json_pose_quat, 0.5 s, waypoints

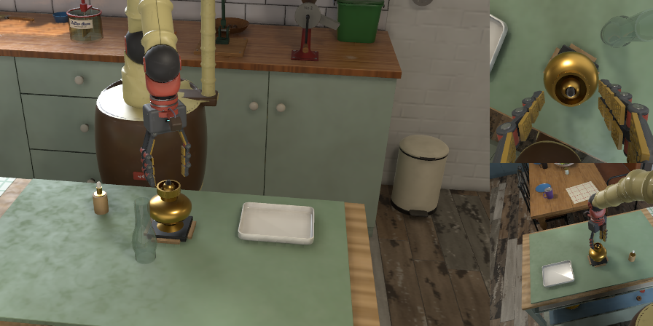R 575 138 181, 0 0 -100, 47 -88 -1, 76. Camera 1862 339 914, -88 -1 -48, -2 100 2
{"arm": {"position": [0.575, 0.138, 0.181], "rotation": [0.003, -0.970, -0.243, 0.001], "gripper": 0.076}}

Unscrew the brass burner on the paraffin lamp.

{"arm": {"position": [0.574, 0.139, 0.141], "gripper": 0.045}}
